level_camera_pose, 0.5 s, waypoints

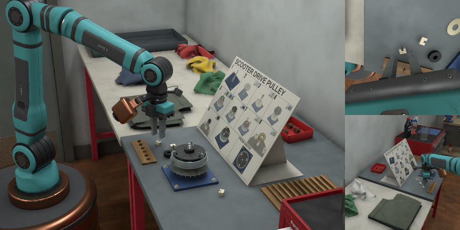R -56 738 1458, 0 100 0, 74 0 -67, 27. Base. Camera 786, 0 42 91, 100 1 0
R486685614500600500574500433027 B500500500

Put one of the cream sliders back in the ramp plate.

R486691614
